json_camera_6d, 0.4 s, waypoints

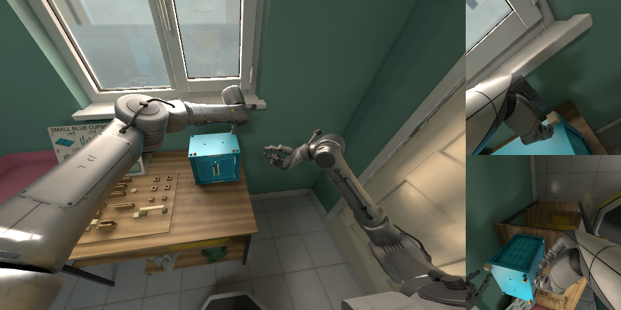R 146 -12 661, -89 -28 36, 3 75 66, 7, tips 16 33 134, 17 68 136, 7 47 80, -11 43 71. L -2 -143 811, -1 72 69, 16 68 -71, 18, tips 15 -27 134, 17 -75 135, 7 -47 76, -11 -44 71. Base. Head -7 42. Camera 694, 0 -74 -68
{"right": {"position": [0.146, -0.012, 0.661], "rotation": [0.459, -0.601, 0.654, 0.032, 0.747, 0.664], "gripper": 0.007, "thumb": [0.016, 0.033, 0.134], "index": [0.017, 0.068, 0.136], "middle": [0.007, 0.047, 0.080], "ring": [-0.011, 0.043, 0.071]}, "left": {"position": [-0.002, -0.143, 0.811], "rotation": [0.986, -0.108, 0.125, 0.165, 0.685, -0.710], "gripper": 0.018, "thumb": [0.015, -0.027, 0.134], "index": [0.017, -0.075, 0.135], "middle": [0.007, -0.047, 0.076], "ring": [-0.011, -0.044, 0.071]}, "base": [0.000, 0.000, 0.000], "head": [-0.118, 0.738]}

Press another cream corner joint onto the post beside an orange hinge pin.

{"right": {"position": [0.145, -0.012, 0.661], "rotation": [0.459, -0.601, 0.654, 0.033, 0.747, 0.664], "gripper": 0.008, "thumb": [0.016, 0.033, 0.134], "index": [0.017, 0.068, 0.136], "middle": [0.007, 0.047, 0.080], "ring": [-0.011, 0.043, 0.071]}, "left": {"position": [-0.146, -0.116, 0.748], "rotation": [0.901, -0.294, 0.320, 0.434, 0.627, -0.646], "gripper": 0.019, "thumb": [0.015, -0.027, 0.134], "index": [0.016, -0.075, 0.135], "middle": [0.007, -0.047, 0.080], "ring": [-0.011, -0.044, 0.071]}, "base": [0.000, 0.000, 0.000], "head": [-0.118, 0.738]}
